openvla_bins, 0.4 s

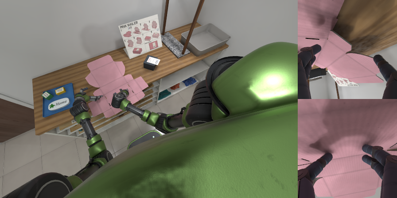R -256 -56 883, -47 -16 87, -81 48 -34, 59, tips 0 -39 146, 12 37 147, -12 37 147. L -459 -51 817, 13 -36 92, -84 -54 -8, 111, tips 0 62 145, 12 -59 147, -12 -72 146. Base. Camera 1594, 0 -43 -90

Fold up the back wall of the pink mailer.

127 126 129 127 130 132 111 128 128 128 128 128 128 128 128 128 107 104 131 118 183 83 215 128 128 128 128 128 128 128 134 128 128 128 128
